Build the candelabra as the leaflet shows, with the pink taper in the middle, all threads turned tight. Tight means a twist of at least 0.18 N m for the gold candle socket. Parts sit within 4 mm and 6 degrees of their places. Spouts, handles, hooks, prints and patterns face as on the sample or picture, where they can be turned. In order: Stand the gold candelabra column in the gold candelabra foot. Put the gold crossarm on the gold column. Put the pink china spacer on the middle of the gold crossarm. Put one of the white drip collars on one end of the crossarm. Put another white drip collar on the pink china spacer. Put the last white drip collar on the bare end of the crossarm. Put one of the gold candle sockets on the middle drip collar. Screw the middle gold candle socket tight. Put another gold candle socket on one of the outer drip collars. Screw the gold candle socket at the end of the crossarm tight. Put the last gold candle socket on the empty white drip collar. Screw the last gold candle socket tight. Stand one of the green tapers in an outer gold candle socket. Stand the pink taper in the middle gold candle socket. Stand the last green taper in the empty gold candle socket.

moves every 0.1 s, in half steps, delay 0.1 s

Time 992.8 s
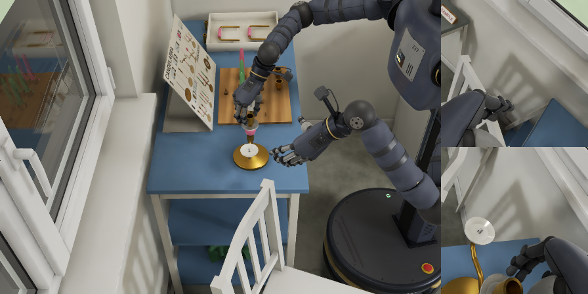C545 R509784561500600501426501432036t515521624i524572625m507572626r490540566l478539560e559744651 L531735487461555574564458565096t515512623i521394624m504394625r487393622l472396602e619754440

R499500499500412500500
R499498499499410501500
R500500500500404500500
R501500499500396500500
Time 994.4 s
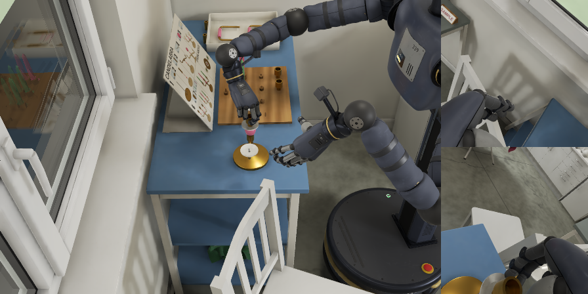C545 R508784561500600501543501410023t515527624i524567625m506565625r490540565l479539558e552741634 L531735487461555574564458565096t515512623i521394624m504394625r487393622l472396602e619754440

R500498500497600500500i499494499r500500497l501500497
R501498499497594500500e524512551
R501498499499590501500r500500497l500500498e521526527
R500498500499592501500i499495499m500495498l500500498
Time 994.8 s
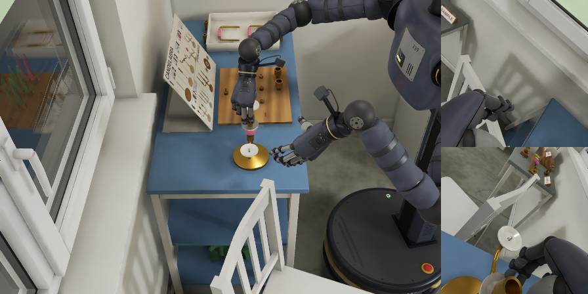C545 R508784561500600501470501405023t514527624i524566625m506564625r491540561l480539555e557743649 L531735487461555574564458565096t515512623i521394624m504394625r487393622l472396602e619754440

R501498499499594501500r499500497l500500498
R500500497500598500500
R500500497500604500500t503511497r500501498l500501498
R500498497500608500500
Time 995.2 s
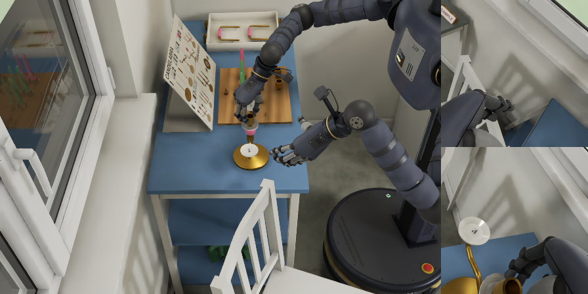C545 R508784561500600501415501447023t513527624i524566625m506564625r490540558l479539553e559748648 L531735487461555574564458565096t515512623i521394624m504394625r487393622l472396602e619754440

R500498497500606500500t502507498i499497499m500497499
R500498497500596500500t500502500i500499500m500499500r500499501l500499501
R500498497501576501500t500499500i500501500m500501500
R500498497503540500500t501498500i500503500m500503500
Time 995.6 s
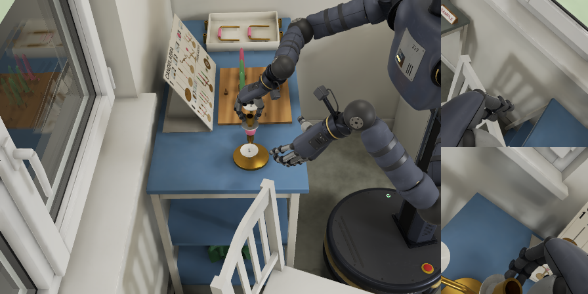C545 R508784561500600499401501512024t513526624i524565625m506564625r491541557l479540551e556753633 L531735487461555574564458565096t515512623i521394624m504394625r487393622l472396602e619754440

R501500499501504499500t501497500i500505500m500504500
R500500500501470499500t501496500i500505500m500506500r499500501l500500501
R500502503501442499500t502498500r500500502l500500502e503486556
R500500503500416500500i500502500r500501505l500501504
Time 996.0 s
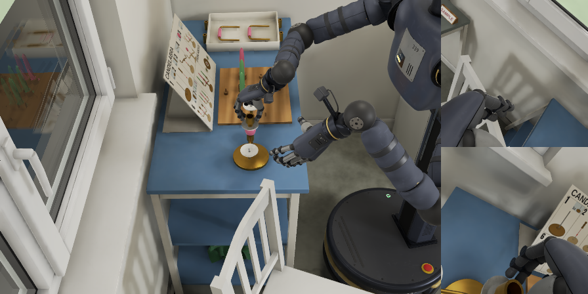C545 R508784561500600500404500528032t513522624i524570625m506569625r490540558l478539553e556753630 L531735486461554574564458565096t515512623i521394624m504394625r487393622l472396602e619754440

R501500501500400500500l501500503
R501500501500396500500r500500503
R500500500499396499500r500500502l500500502
R499500501499402499500r500500502l500500502e504468541
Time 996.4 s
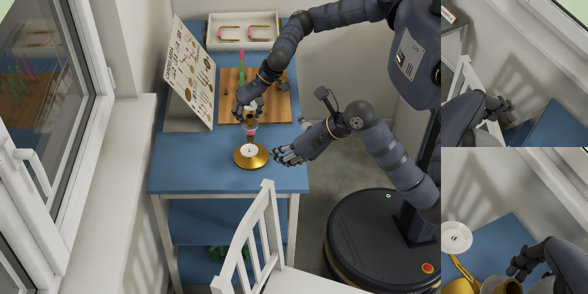C545 R508784561500600501408501460035t514521624i524572625m506572625r490540563l479539556e558749645 L531735487461555574564458565096t515512623i521394624m504394625r487393622l472396602e619754440

R499500501499406499500r500500502
R499498501497408500500l500500502
R500498500497410500500
R499498499500408500500
